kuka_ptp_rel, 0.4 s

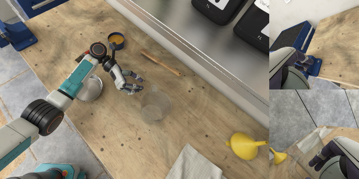R joints 49 14 25 46 -82 -103 165, 468 -619 1021, -1 -93 -38, -100 1 0, 22, tips 14 29 122, 21 66 123, 4 66 123, -12 66 120, -28 68 108. L joints 89 18 -73 107 55 -103 79, 504 -44 1179, 0 0 -100, -100 0 0, 93, tips 15 10 122, 21 -103 119, 4 -105 123, -13 -106 119, -28 -102 98. Torso joints 488. Camera 167 -588 1587, 44 -1 -90, 4 -100 3

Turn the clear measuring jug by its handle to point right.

R: PTP_REL {A1 0.03, A2 -0.27, A3 -0.32, A4 5.12, A5 -0.87, A6 -0.96, A7 -4.70}
R: GRIP(22.8)
L: PTP_REL {A1 2.45, A2 -0.58, A3 1.94, A4 -0.77, A5 2.13, A6 -1.85, A7 -0.82}
SET_torso({t1 -23.0})
